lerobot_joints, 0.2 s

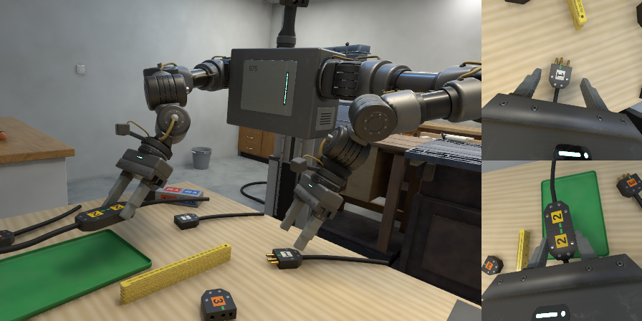R joints 82 -12 -88 53 -61 -42 -44, 700 95 109, 65 7 -76, 10 -100 0, 50. L joints 90 71 -108 130 -49 -20 103, 439 341 68, 36 -26 -90, -59 -80 0, 76. Torso joints 732. Base. Camera 988 658 368, -73 -64 -24, -67 74 8
{"right_j1.pos": 81.8, "right_j2.pos": -11.9, "right_j3.pos": -87.6, "right_j4.pos": 52.7, "right_j5.pos": -60.9, "right_j6.pos": -41.9, "right_j7.pos": -43.8, "right_grip.pos": 45, "left_j1.pos": 89.7, "left_j2.pos": 71.3, "left_j3.pos": -108.5, "left_j4.pos": 129.7, "left_j5.pos": -49.3, "left_j6.pos": -19.9, "left_j7.pos": 103.1, "left_grip.pos": 69, "t1.pos": 731.8, "forward.pos": 0.0, "left.pos": 0.0, "turn_left.pos": 0.0}

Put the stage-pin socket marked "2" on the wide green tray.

{"right_j1.pos": 81.4, "right_j2.pos": -16.7, "right_j3.pos": -88.1, "right_j4.pos": 41.6, "right_j5.pos": -58.8, "right_j6.pos": -41.8, "right_j7.pos": -45.0, "right_grip.pos": 36, "left_j1.pos": 89.0, "left_j2.pos": 71.5, "left_j3.pos": -108.7, "left_j4.pos": 129.7, "left_j5.pos": -48.7, "left_j6.pos": -21.1, "left_j7.pos": 103.6, "left_grip.pos": 69, "t1.pos": 731.8, "forward.pos": 0.0, "left.pos": 0.0, "turn_left.pos": 0.0}
